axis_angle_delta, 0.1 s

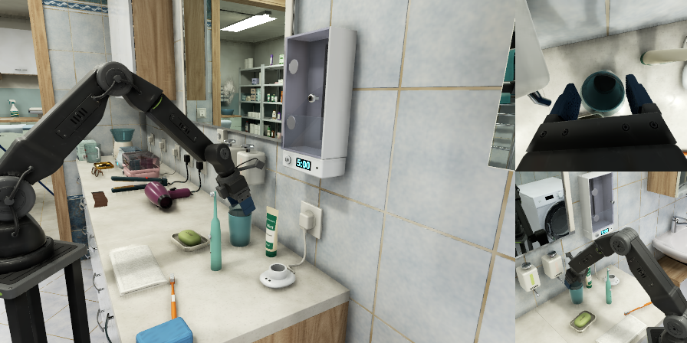R 370 419 125, 30 30 -91, 71 -70 0, 73. Camera 636 -478 453, -23 95 -23, 97 24 2

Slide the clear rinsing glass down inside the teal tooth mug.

position: -1.3 -1.2 2.3; rotation: 0.12 0.16 -0.98 0.1; gripper: 8.4
